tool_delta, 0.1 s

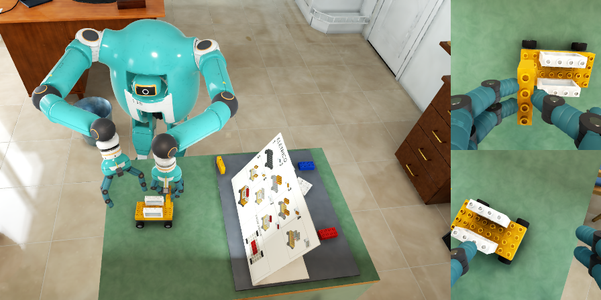R -253 959 623, 25 88 -40, -86 1 -51, 99, tips 0 -59 145, 12 58 147, -12 58 147. L -118 951 631, 0 100 0, -100 0 -4, 9, tips 0 13 145, 12 -14 146, -12 -13 146. Base. Camera 1964, 6 75 66, 100 -8 0

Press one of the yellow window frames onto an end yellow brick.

R498499505500500499501t500500500i500500500m500500500 L500499507502500500491t500475486i500521490m500521491 B500500500
